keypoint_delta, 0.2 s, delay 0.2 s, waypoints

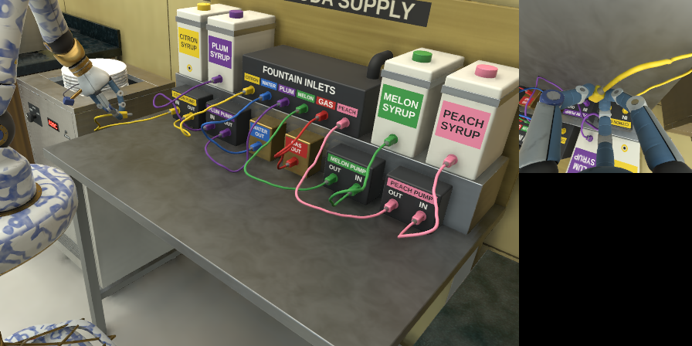R -391 532 1281, 50 85 16, -25 -4 97, 8, tips 0 -26 146, 5 2 147, -5 2 147. Base. Camera 648, 2 49 87, 100 -4 0

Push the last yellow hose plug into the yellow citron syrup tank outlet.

R508475532499500521471498541t500522490i471484475m530484474 B500499500
